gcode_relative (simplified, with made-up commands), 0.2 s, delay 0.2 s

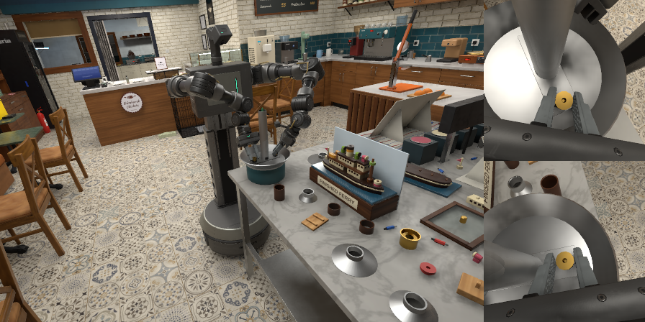R 524 3 123, 61 4 -79, 7 -100 0, 28. L 516 122 122, -34 -52 -79, -84 54 1, 25. Base. Camera 1598 -411 680, -85 28 -44, 35 93 -9

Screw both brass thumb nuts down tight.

T1 G91 G1 X0.1 Y0.2 Z-1.1 A-0.4 B0.3 C11.2 S39.2
T2 G91 G1 X0.0 Y-0.1 Z-0.4 A-0.1 B0.0 C17.6 S39.7
